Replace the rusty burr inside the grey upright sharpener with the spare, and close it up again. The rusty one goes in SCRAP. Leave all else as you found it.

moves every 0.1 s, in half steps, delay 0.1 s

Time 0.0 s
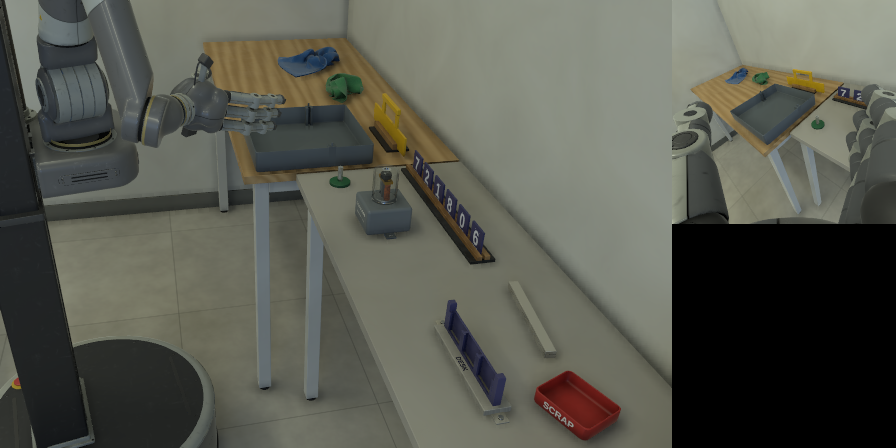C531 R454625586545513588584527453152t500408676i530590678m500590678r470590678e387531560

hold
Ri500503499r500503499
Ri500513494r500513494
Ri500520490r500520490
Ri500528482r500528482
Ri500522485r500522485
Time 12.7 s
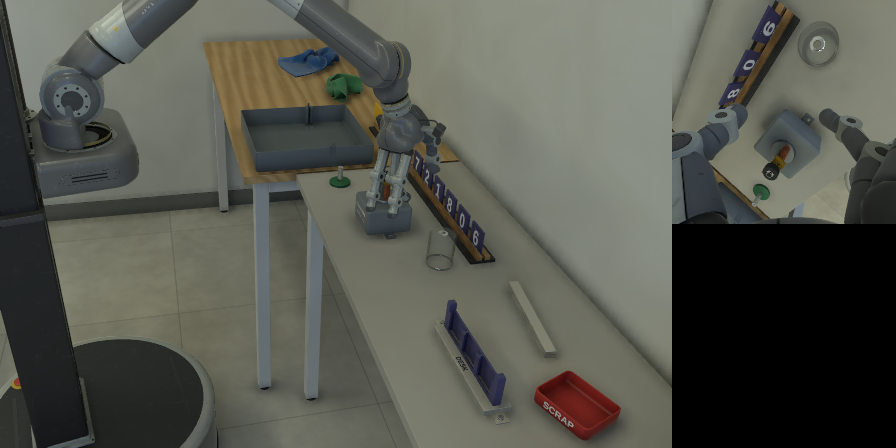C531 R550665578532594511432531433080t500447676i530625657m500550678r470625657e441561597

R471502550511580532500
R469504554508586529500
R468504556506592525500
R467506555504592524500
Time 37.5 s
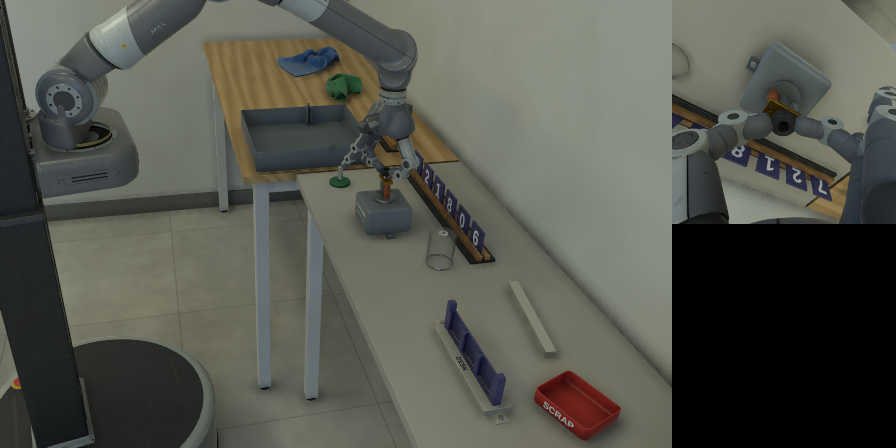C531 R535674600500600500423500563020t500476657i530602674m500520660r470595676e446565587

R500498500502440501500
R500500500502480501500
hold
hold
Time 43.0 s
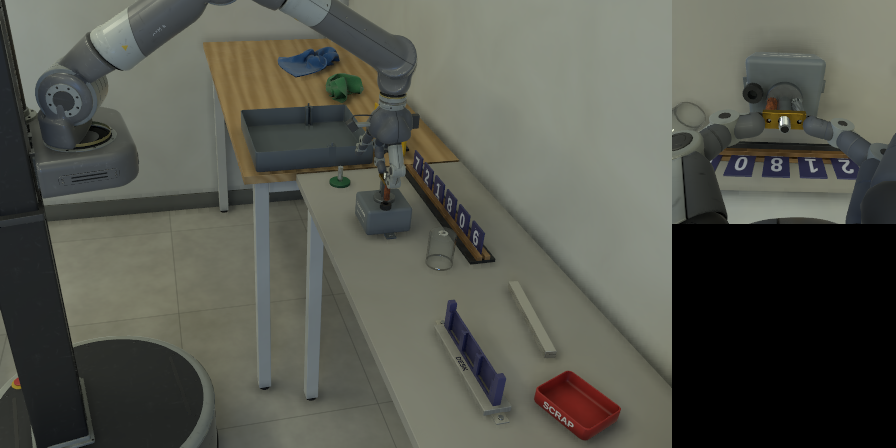C531 R535677600500600500475500597038t500468658i530624657m500530660r470624658e447566586

R500484500i500492506r500492506
R500474500t500504498i500492506m500495498r500492506
R500470500i500492506m500494498r500492505
R492474498t500504498i500492505r500492505
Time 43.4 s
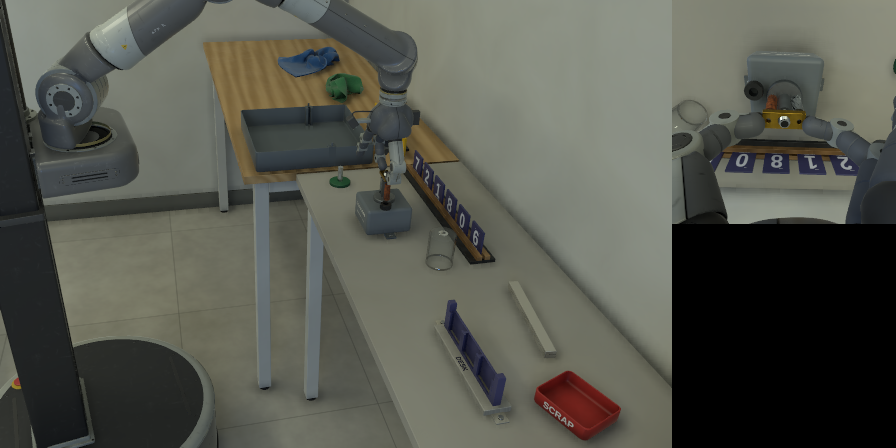C531 R535674600500600500475500597037t500469658i530615665m500529660r470614665e446565586

R477480495i500492505r500492505
R463492491i500492505r500492505
R455510489i500492505r500492504
R463536491i500493504r500492504
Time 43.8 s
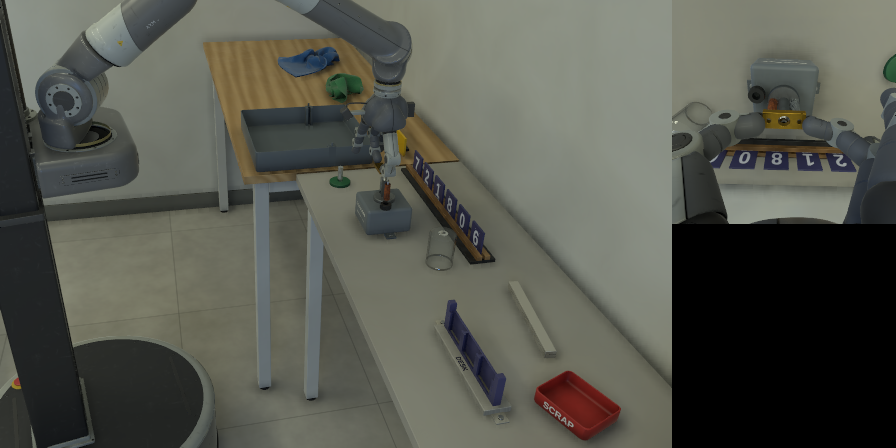C531 R531670599500600500475500597037t500469658i530606671m500529660r470605671e442560585

R480558495r500493504
R492568498
R498564499i500498501r500497502
R500548500
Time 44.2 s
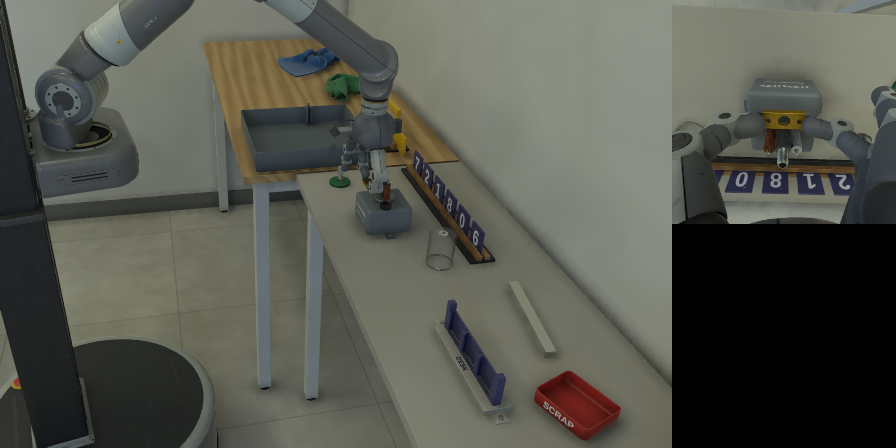C531 R525681598500600500475500597037t500469658i530599675m500529660r470597676e442560584

R500530500
R500516500
hold
hold
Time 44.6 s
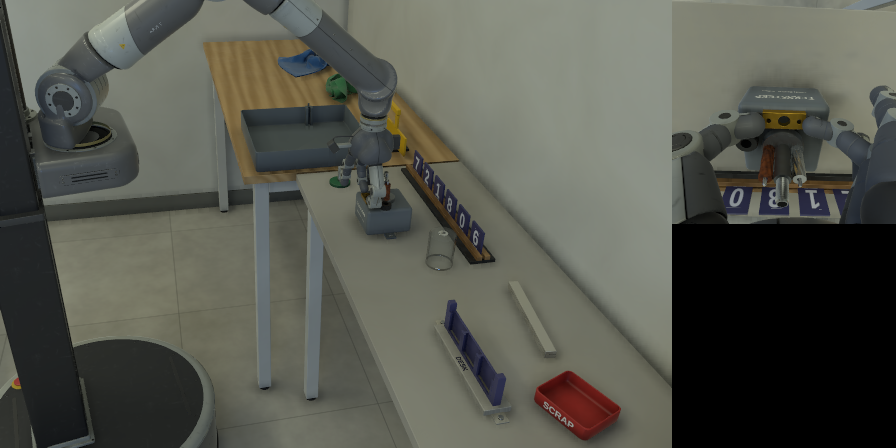C531 R525689598500600500475500597037t500469658i530598675m500529660r470595676e445564584

hold
Rt500503499i500499500m500496499
R500498500t500501500m500498500
R500496500t500499500i500501500m500501500
R500494500t500497500i500501500m500502500
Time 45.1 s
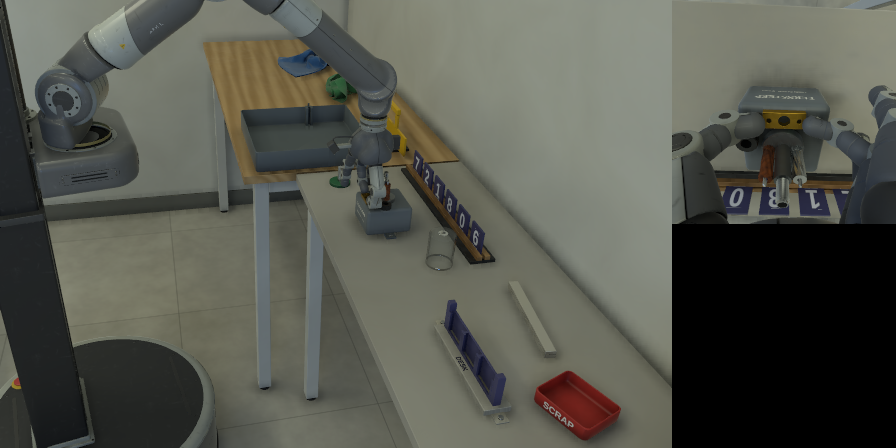C531 R525689598500600500475500597037t500469658i530597676m500529660r470595676e445564584

R500486500t500496500m500504500
R500480500t500495501i500509494m500505501r500511494
R500486500i500515491r500517491
Ri500516490r500523486
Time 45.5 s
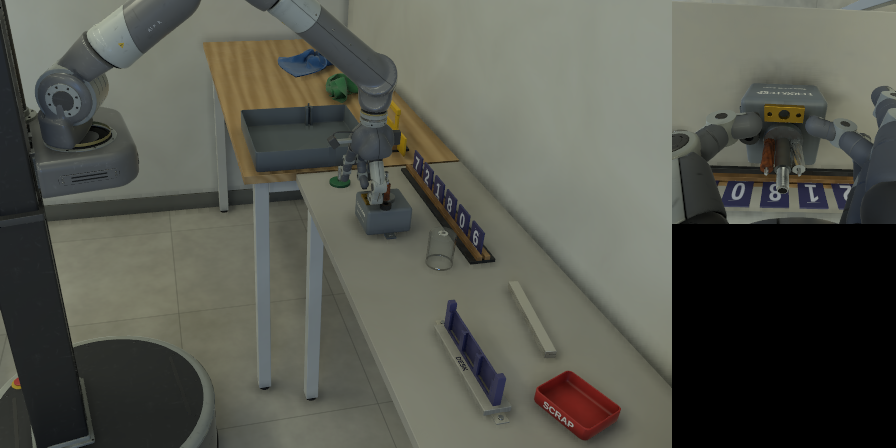C531 R526686597500600500475500597045t500465658i530602673m500533661r470600674e444562584

R500500500i500516489r500516489
Rt500499500i500512490m500501500r500510492
R500496500t500503499i500510492m500497499r500508493
R500478500t500506499m500494499
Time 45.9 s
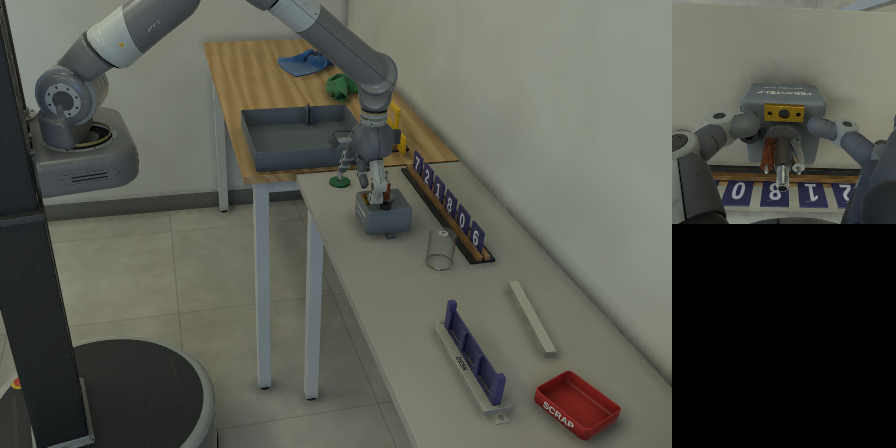C531 R525686597500600500475500597048t500463659i530620661m500534661r470617664e444562584

R500458500498498499500t500501499i500501499m500497499r500506495
R502436501494490501500t500501500i500500499m500497500r500503497
R504428500488478504500t500506500m500495500
R512444500473454509500
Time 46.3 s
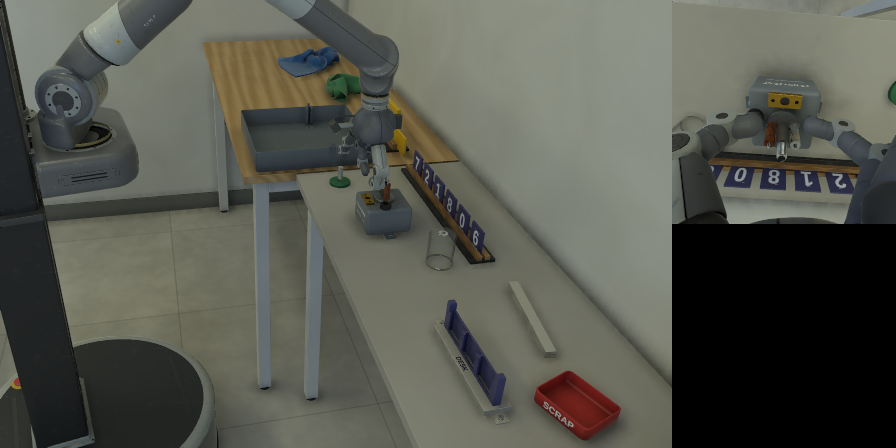C531 R526675597500600497469503595041t500466658i530623658m500530660r470623659e441559585

R516468501459432513500m500495500
R520486503454422514500t500500499i500501500m500499499
R519492500452420513500t500501499i500499501m500496498r500502498
R515496498450422516500t500498500i500500501m500499500r500504497
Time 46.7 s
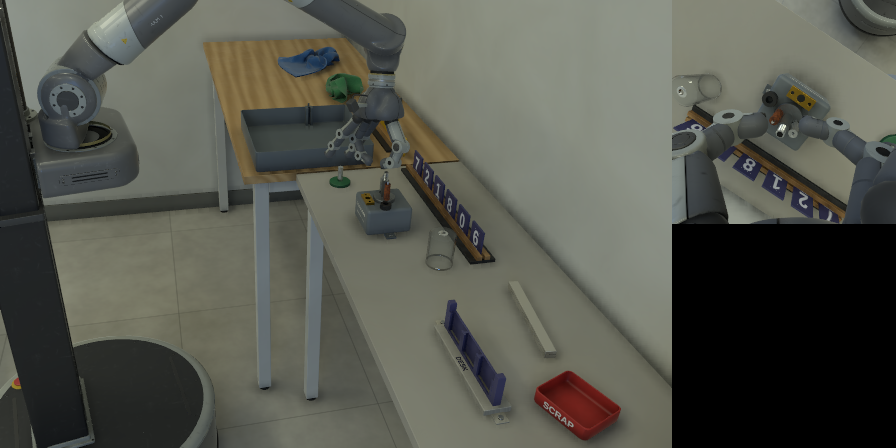C531 R529668597501595468426522564030t500471658i530625656m500525660r470621660e442561594

R515498498450424521500t500501499i500497503m500496499r500502498
R517502499449426525500t500502500i500501500m500501501r500504496
R518504497447428526500i500499501m500498500r500501499
R515510498447430526500i500501499m500502501r500502498
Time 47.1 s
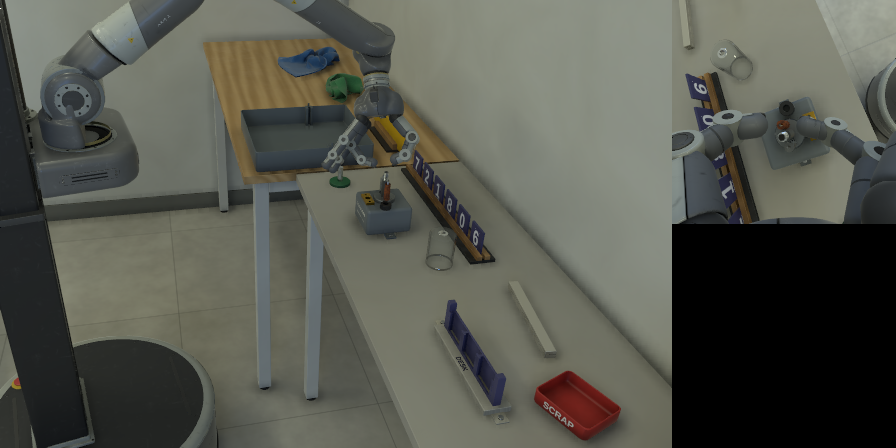C531 R533667595514579440402520504028t500472657i530624657m500523659r470623658e442565606

R513518498449434525500
R508534498462452519500
R506550499477472511500
R503550499490486505500
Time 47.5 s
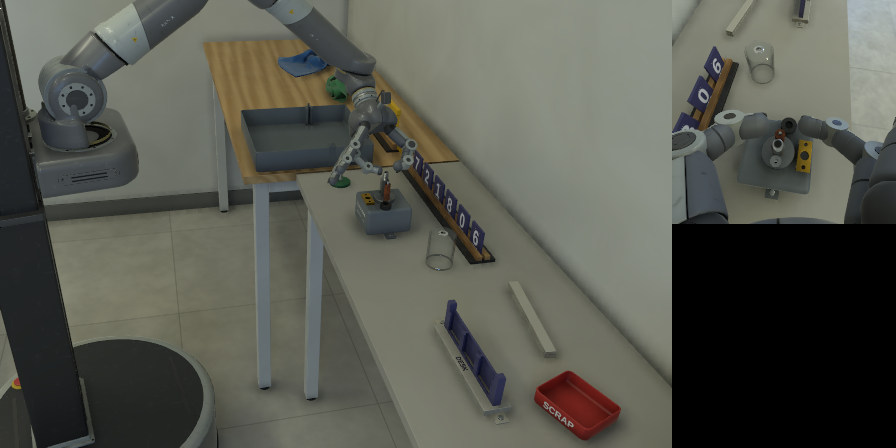C531 R536672595531560427408499460028t500473658i530623659m500524660r470625657e441569616

R500542500
R500530500
R500524500
R500512500
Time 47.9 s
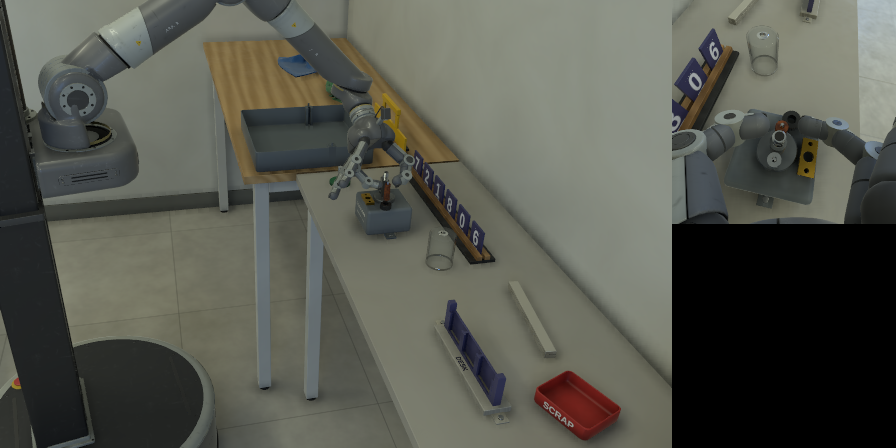C531 R537680595533559426410496457028t500473658i530623659m500524660r470625657e444575619

hold
hold
hold
Rt500504500m500496500
Rt500505500m500495500
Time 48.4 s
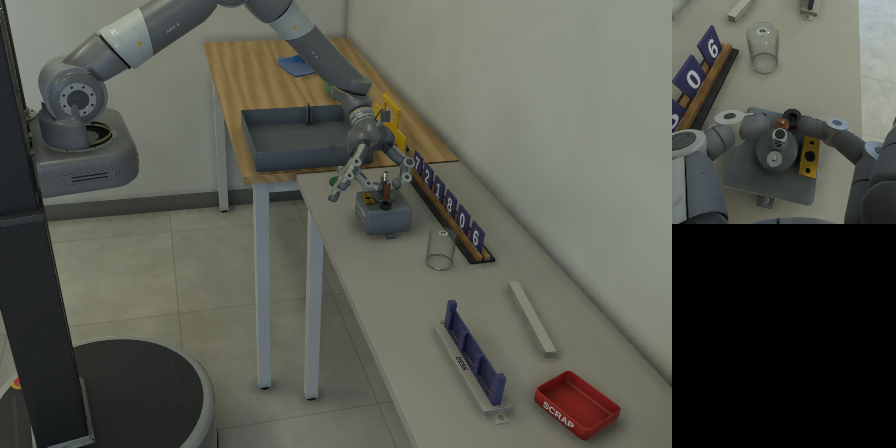C531 R537681595533559426410496457028t500473658i530623659m500524660r470625657e444575619

Rm500495500
Rt500504500m500495500
Rm500495500
Rt500503500m500495500
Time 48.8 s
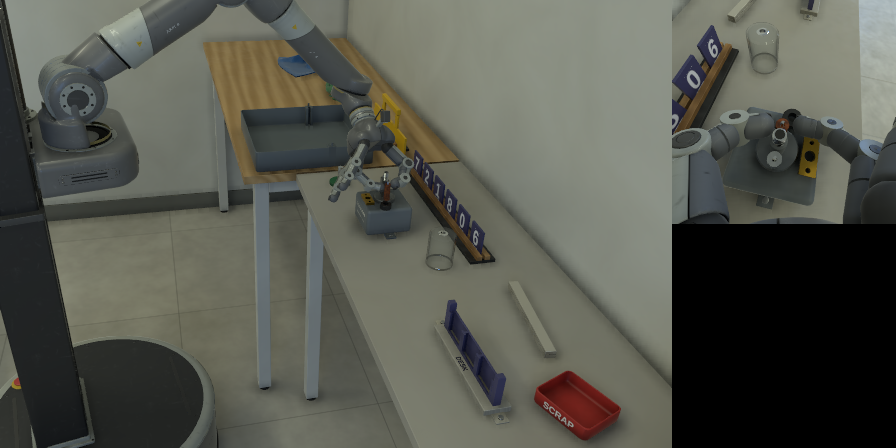C531 R537681595533559426410496457017t500478658i530623659m500519660r470625657e444575619

Rt500503500m500495500
Rt500504500m500495500
Rt500501500m500495500
Rt500501499i500501499m500497498r500499501
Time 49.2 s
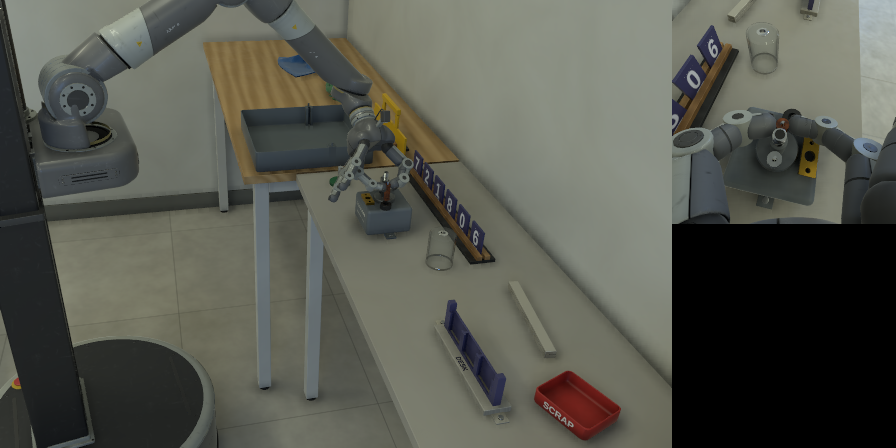C531 R537681595533559426410496457010t500481658i530623659m500514661r470625657e444575619

Rt500503497i500498502m500494496r500494505
Rt500505496i500494505m500491494r500493506
R500498500i500491507r500492506
R500482500t500506498i500491507m500491496r500492506
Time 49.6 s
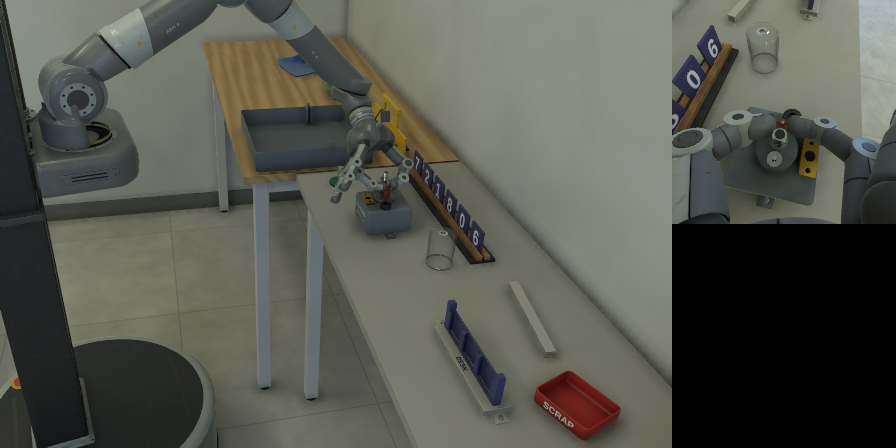C531 R537681595533559426410496457008t500481657i530618663m500513659r470619661e444575619

R500462500t500506498i500493505r500492506
R500450500r500492505
R498446499i500499501r500492505
R499448497r500492505
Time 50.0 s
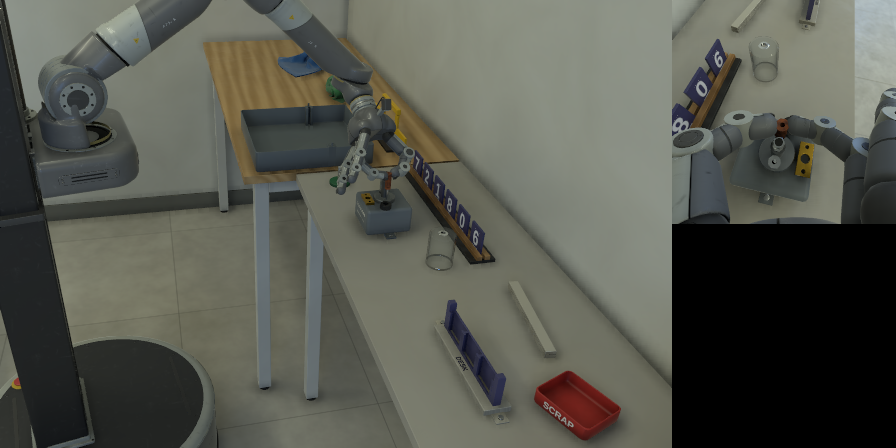C531 R537673595533559426410497456008t500482657i530607671m500513660r470610668e442571618

R501448494498498499500r500492505
R505454477498494499500r500492505
R508462456497490498500r500491504
R517472426495486497500
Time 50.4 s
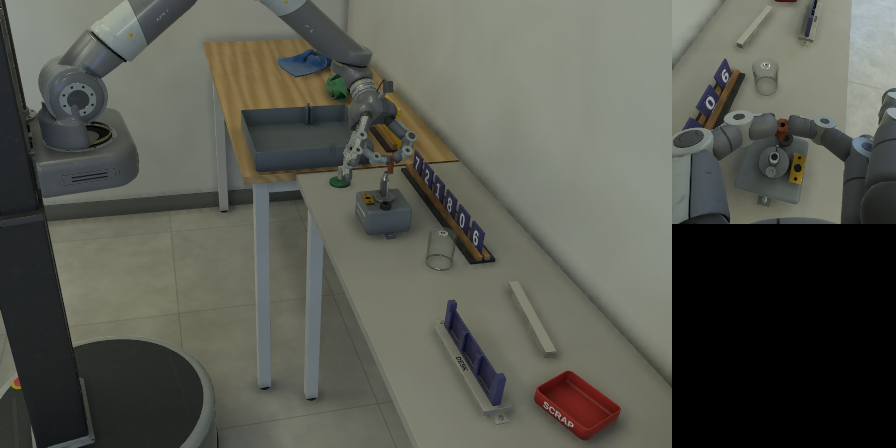C531 R538662591536558427412497453008t500482657i530608670m500513660r470601674e438565615

R524478404495480497500
R524478393493476496500
R522478391493474496500
R520480399496476495500
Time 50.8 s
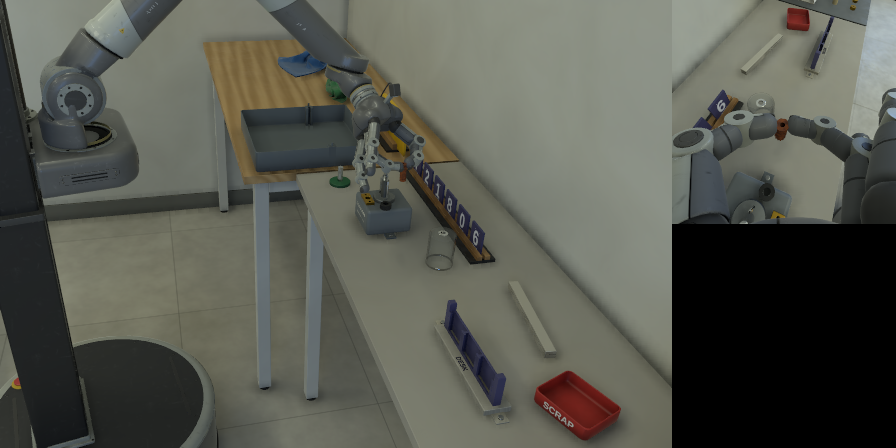C531 R543657570549553431420496440008t500482657i530608670m500513660r470595676e435557607

R518484413496480495500e491480457
R514488436497486498500
R509492459498490499500
R505494480
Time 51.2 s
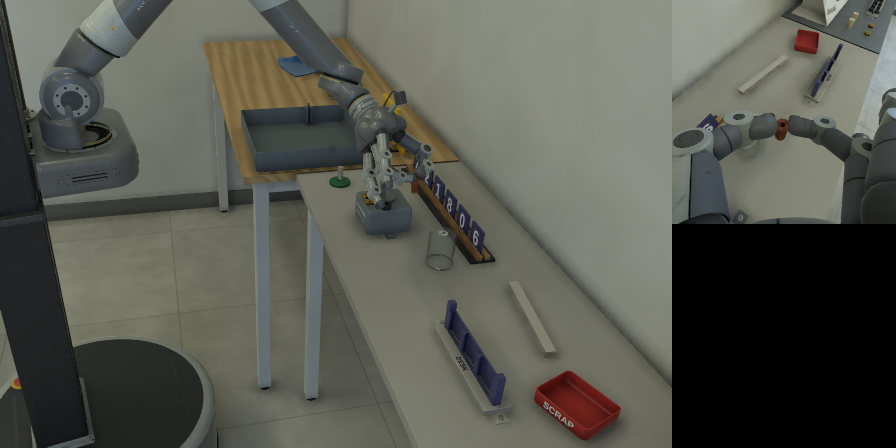C531 R547654553559551437428496430008t500482657i530608670m500513660r470595675e433553598

hold
hold
hold
B500500497
B500500487
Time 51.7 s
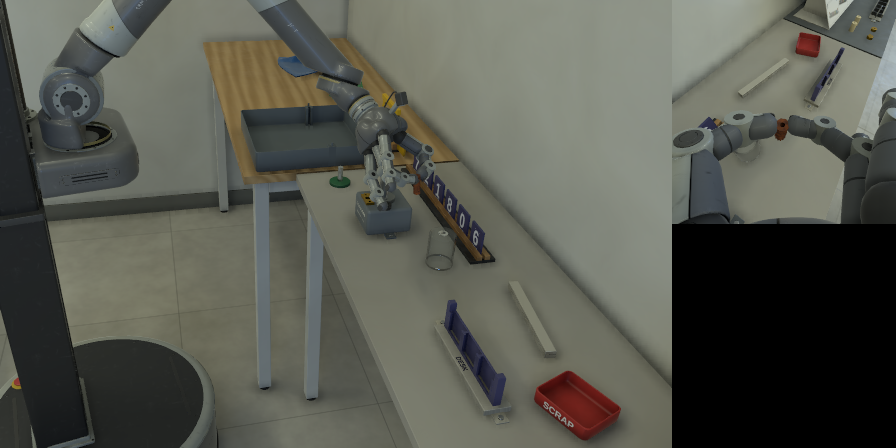C531 R548653552560550438429496429008t500482657i530608670m500513660r470595675e433552597

B500500472
R500500496 B500500457
R499500494 B500500446
B500500438
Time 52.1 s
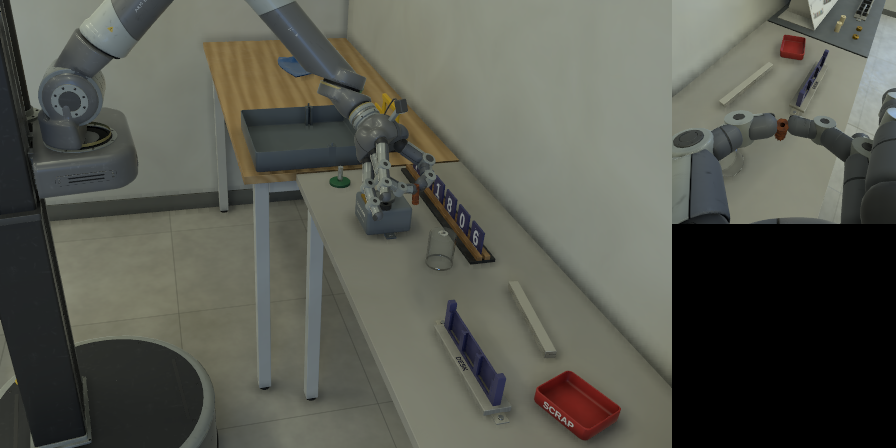C531 R545653537555550433424496435008t500482657i530608670m500513660r470595675e434553591

B500500433
R499500497 B500500430
B500500429
B500500432
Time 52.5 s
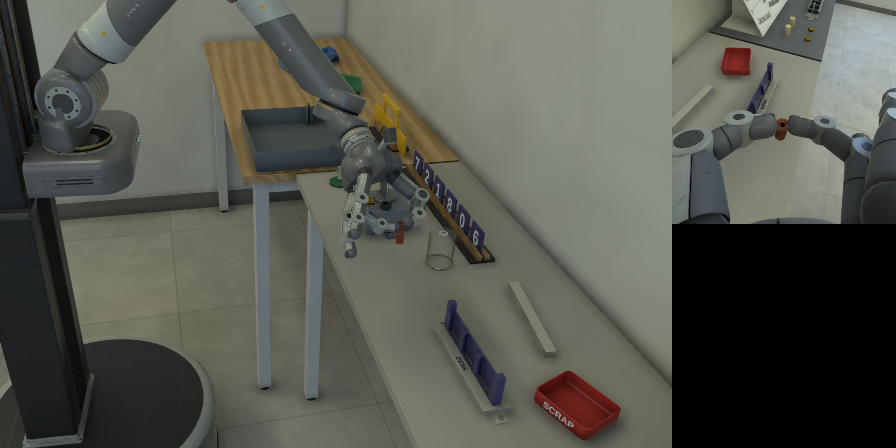C531 R534653499540550423412496452008t500482657i530608670m500513660r470595675e436552575

B500500439
R501498503 B500500449
B500500461
R502500504 B500500474
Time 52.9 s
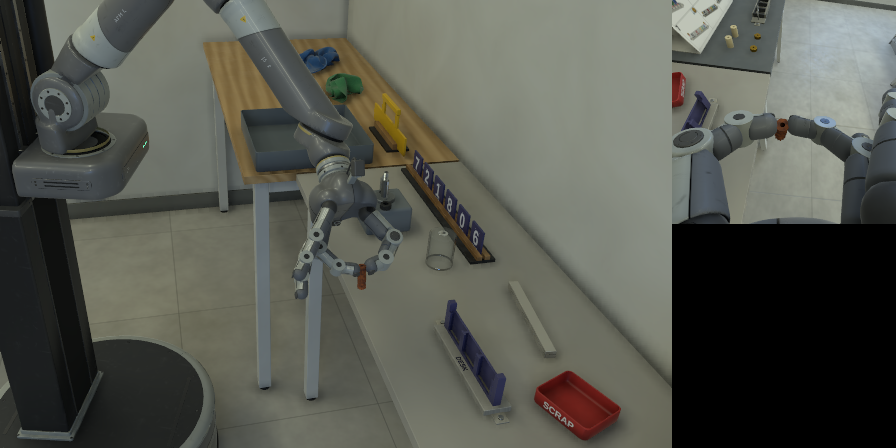C531 R516653467525550417405497469008t500482657i530608670m500513660r470595675e435552560

R502500504 B500500488
R502500504 B507500497
B522500501
R504502500 B537500501
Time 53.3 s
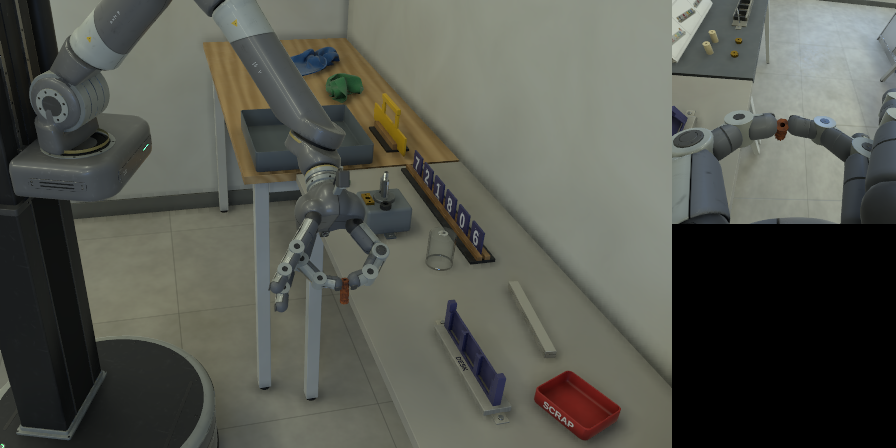C531 R511653459521550416404497474008t500482657i530608670m500513660r470595675e435552556

B546500500
B548500500
B542500500
B529500500
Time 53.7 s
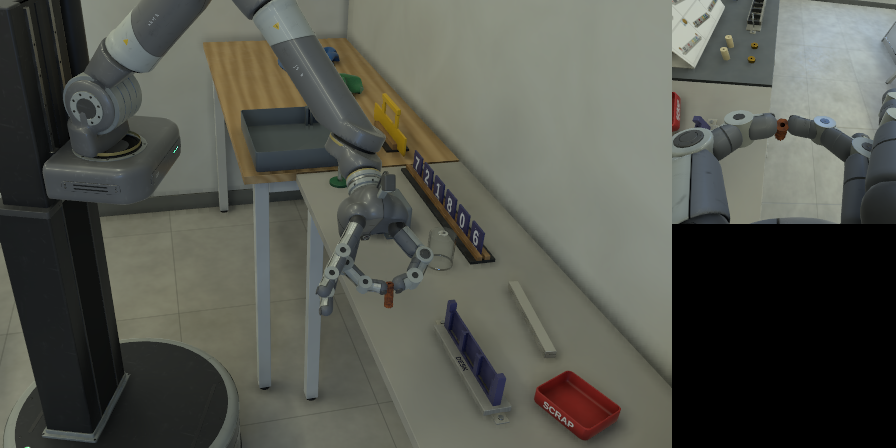C531 R531653458521550416404496474008t500482657i530608670m500513660r470595675e453553554

B512500500
hold
hold
hold
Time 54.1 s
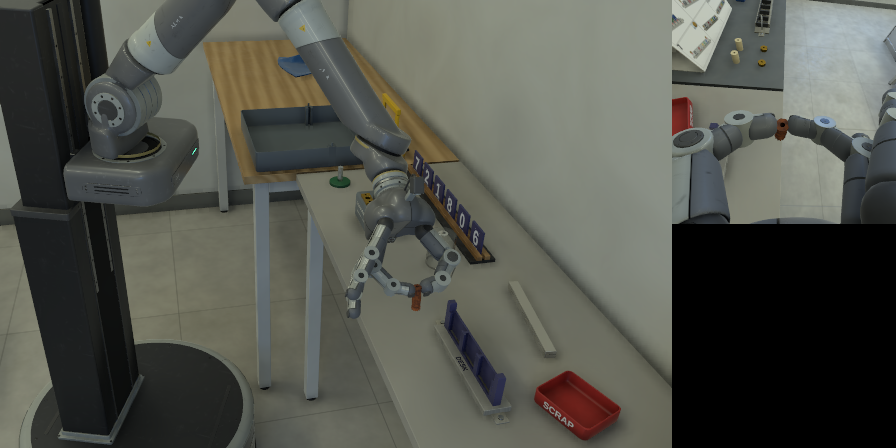C531 R538653457521550416403496474008t500482657i530608670m500513660r470595675e461553554

hold
hold
hold
hold
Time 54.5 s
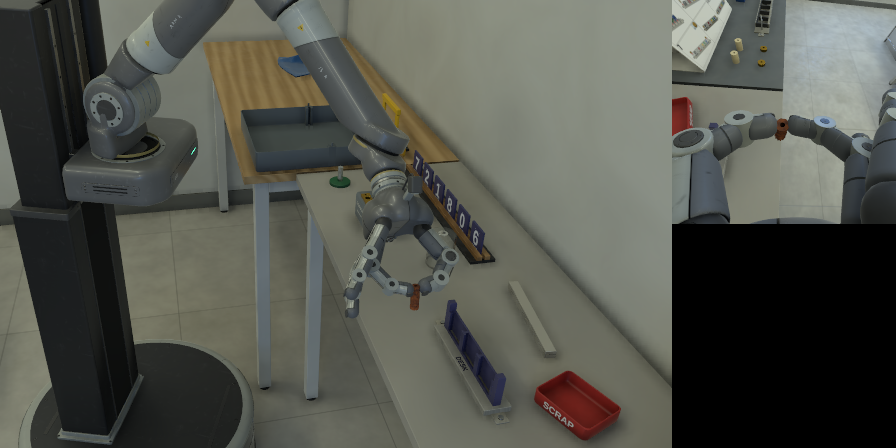C531 R538653457521550416404496474008t500482657i530608670m500513660r470595675e461553554

R515506498498492499500
R533512497498484496500
R554522496498474496500
R573528496496466495500
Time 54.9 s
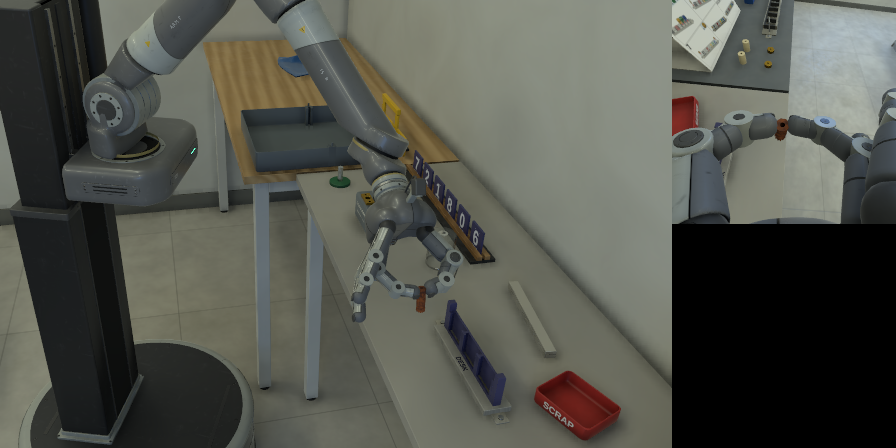C531 R542655457526549417405497468008t500482657i530608670m500513660r470595675e462554553

R589532493498464496500
R601536492500462500500e524542454
R606538492502462504500
R607538490506466506500
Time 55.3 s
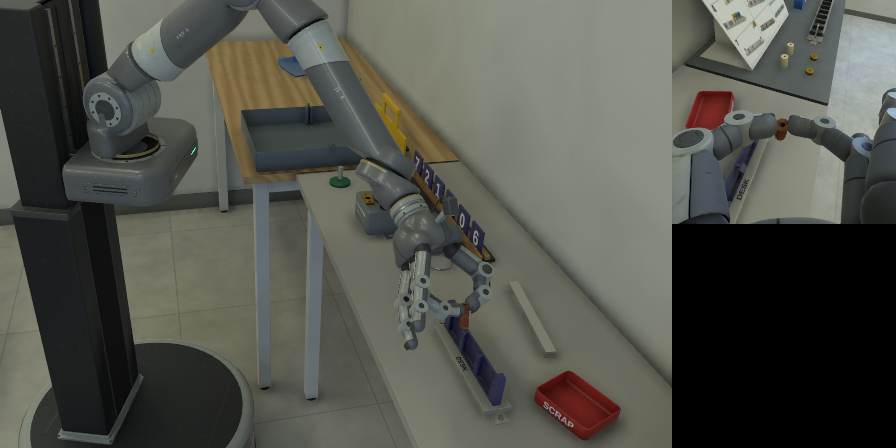C531 R561662456547548426416498445008t500482657i530608670m500513660r470595675e468561547

R608536491506468509500
R606534492505472510500
R587530492504478509500
R575524497503482507500
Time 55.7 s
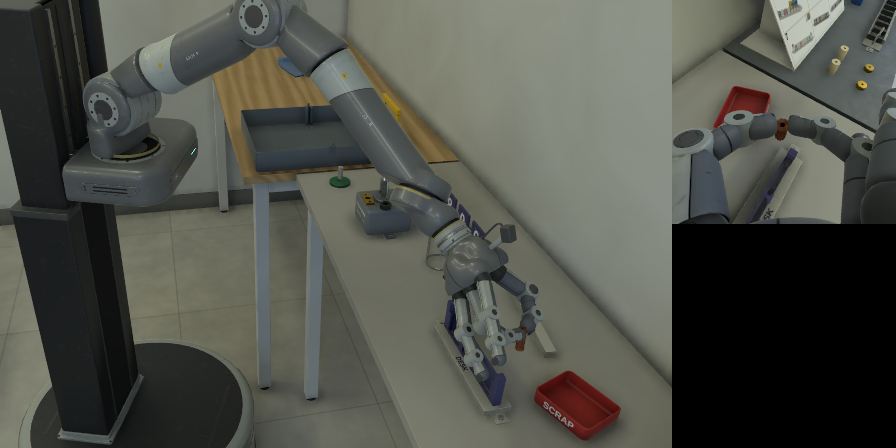C531 R584670454559554440431495428008t500482657i530609670m500513660r470595675e477576542

R569518495501484506500
R572518497499486506500e547596527
R577520498496486507500e538606507
R570520496497488505500
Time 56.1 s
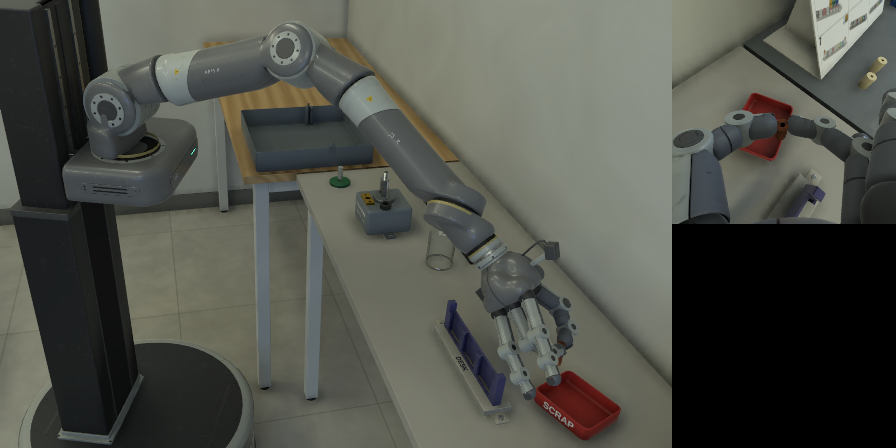C531 R600676453563558448441492420008t500482657i530608670m500513660r470595675e488595548

R555518498498492503500
R535510500496494502500
R517502503
hold
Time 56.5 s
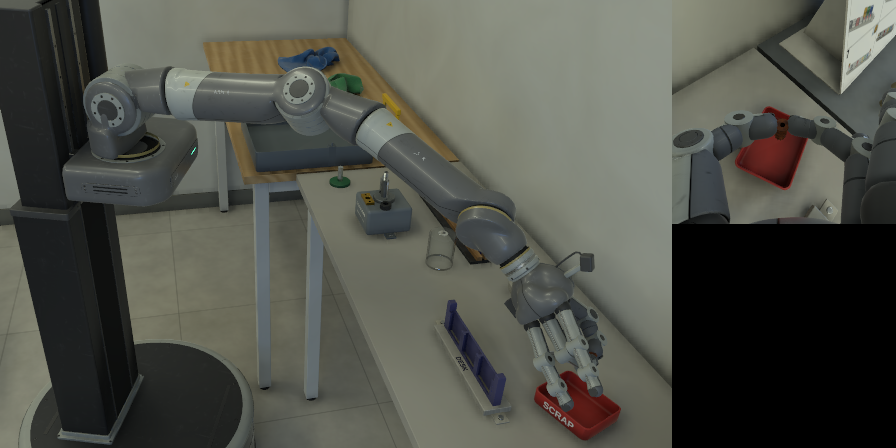C531 R612680453563560451447488416008t500482657i530608670m500513660r470595675e492613545

R501498498501500498500
R501500498
hold
R500506500
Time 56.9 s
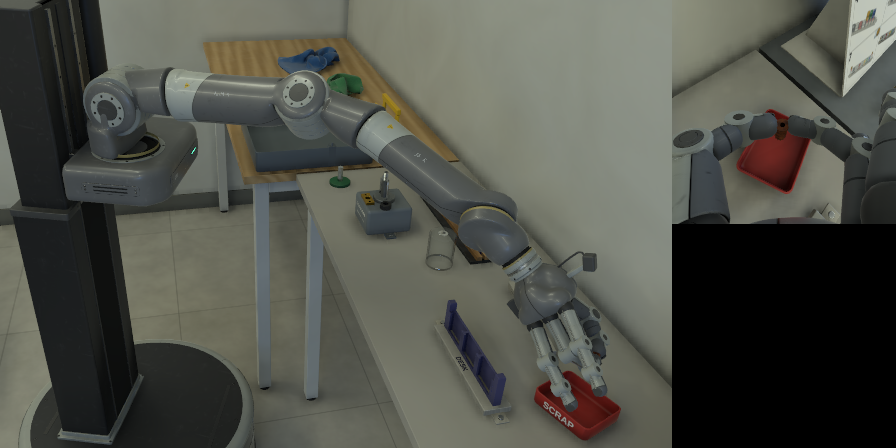C531 R612680453564560452447489416008t500482657i530608670m500513660r470595675e492614544

R500520500
R502540501
R503554499
R501558498
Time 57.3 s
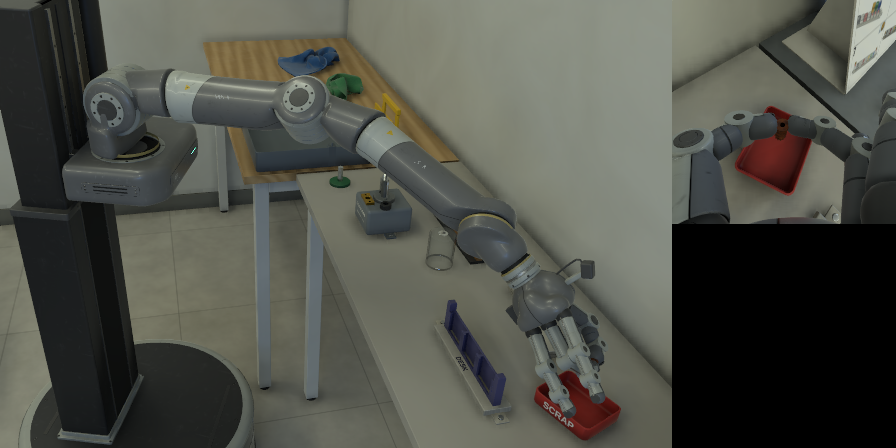C531 R612684453564560452447489416008t500482657i530608670m500513660r470595675e492617544

R500554500
R500544500
R500530500
R500518500
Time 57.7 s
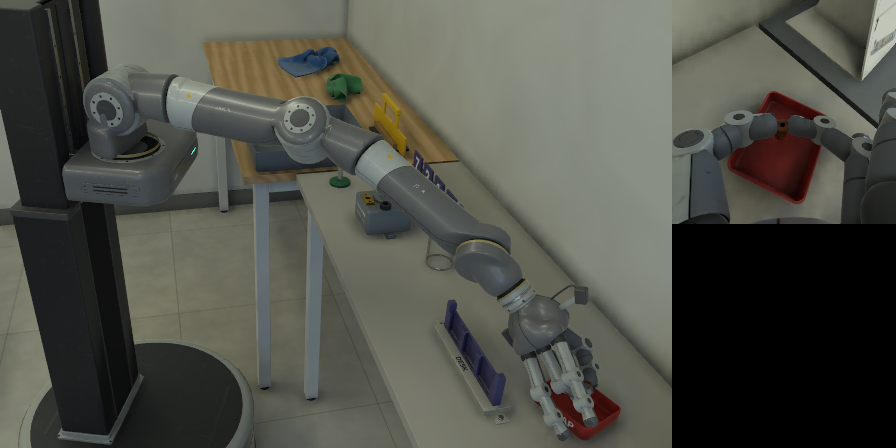C531 R613696453564560452447489416008t500482657i530608670m500513660r470595675e491626542

hold
hold
hold
hold
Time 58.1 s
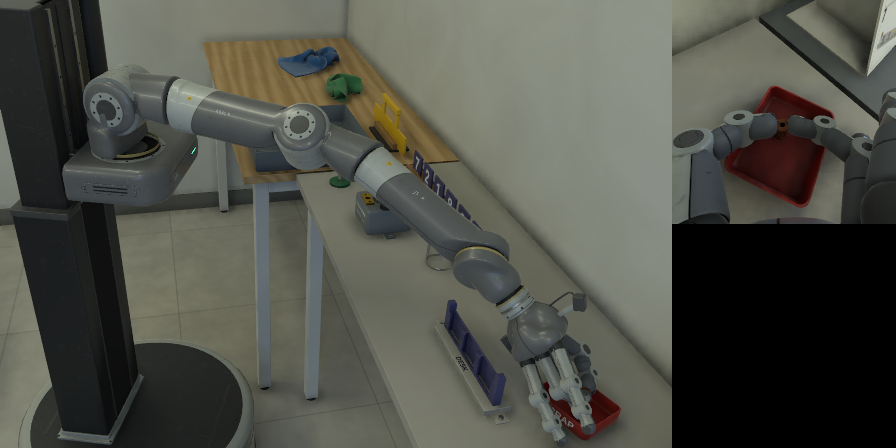C531 R613698453564560452447489416008t500482658i530608670m500513660r470595676e491628541

Rt500504498m500492496r500499501
R500498500t500502499m500497498r500500501
Rt500499500m500501500r500500499
Rt500498500m500502500r500500499
Rt500496500m500503500
Rt500496500m500504500r500501500
Rt500492500i500507495m500510500r500511495
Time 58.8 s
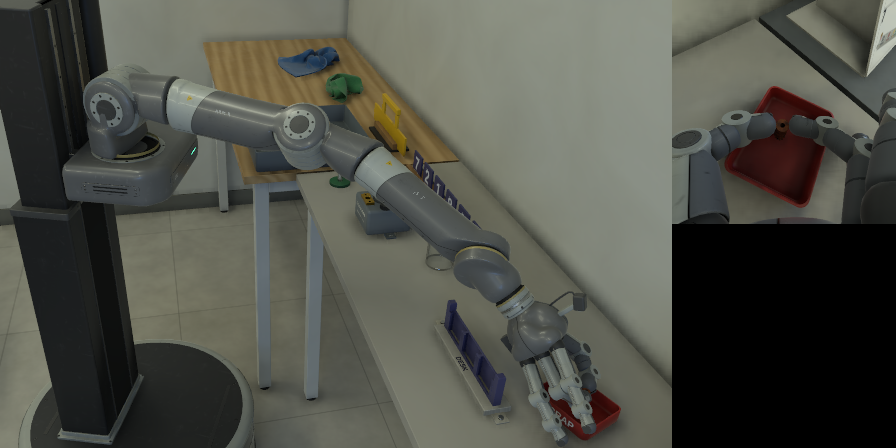C531 R613698453564560452447489416013t500479658i530608670m500516660r470595675e491628541

Rt500495500i500511491m500508500r500520489
Ri500512491
Ri500509492r500515490
Ri500509492r500510492
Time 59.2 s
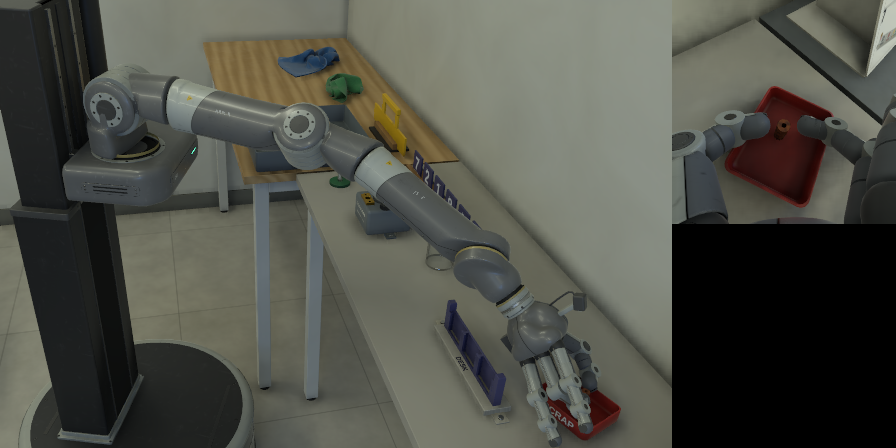C531 R613698453564560452447489416027t500474657i530616664m500524660r470613666e491628541

R498488499i500508493r500508494
R500466500i500507494r500506495
R496438507i500503497
R490414517499500502500i500503497r500503498
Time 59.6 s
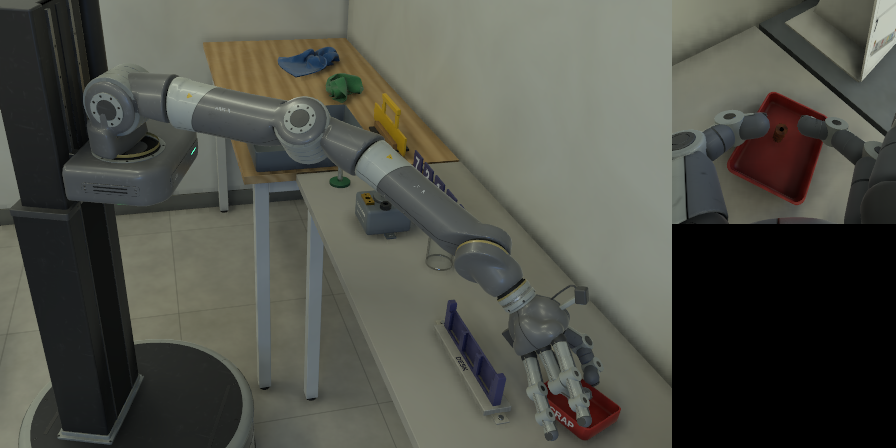C531 R613693453564560452447489416028t500473658i530623659m500524660r470622658e491625542

R481402538500498504500
R472404558
R460420576501496506500
R450446593501494510500
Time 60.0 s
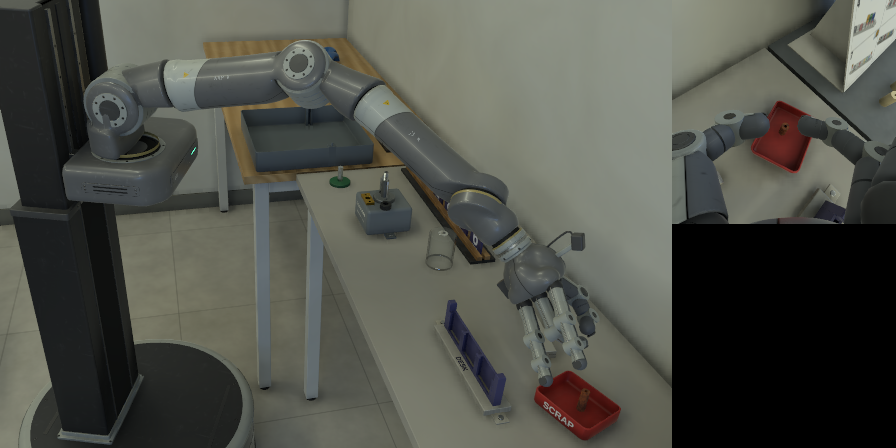C531 R608673463564560452449488415028t500473658i530624657m500524660r470625656e491602552

R444468602501494510500
R444480606501494510500
R441488607503494511500
R441494607503494511500
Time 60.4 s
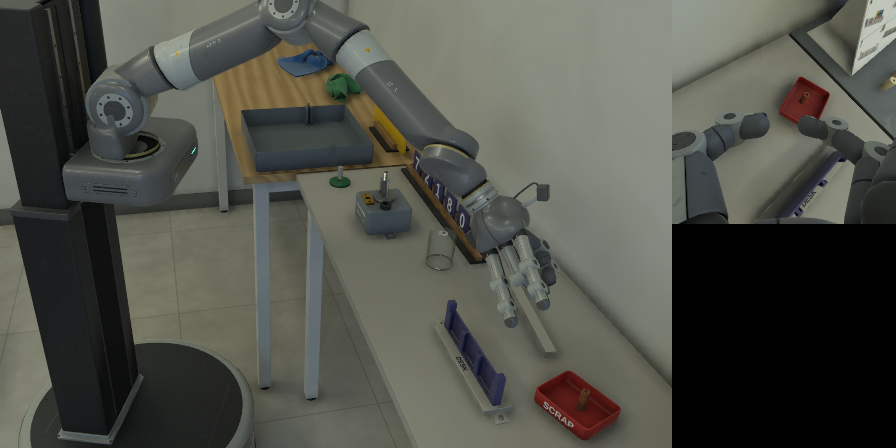C531 R595666485562564456454485413028t500473658i530625657m500524660r470625657e484578567

R441498607504494512500
R441502607504494512500
R442502605504492512500
R442500605506492513500
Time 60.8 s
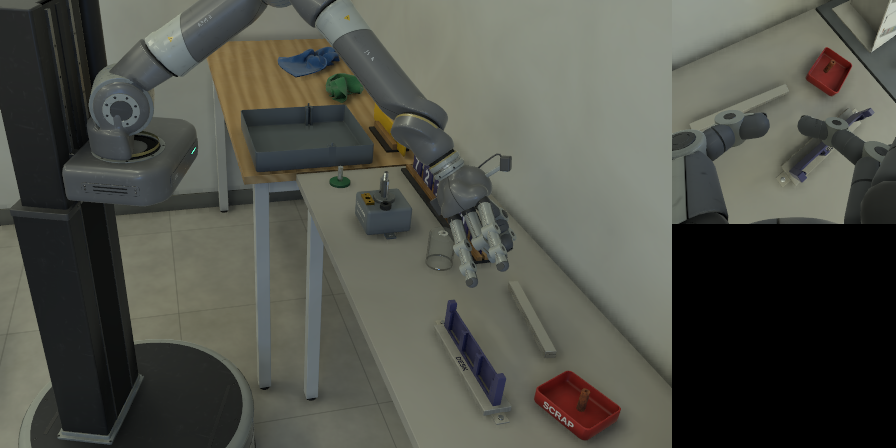C531 R582665509560570461460483410028t500473658i530625657m500524660r470625657e474565582

R442500605506492513500
R444502606506492513500
R445500605506492513500
R444500606506490513500
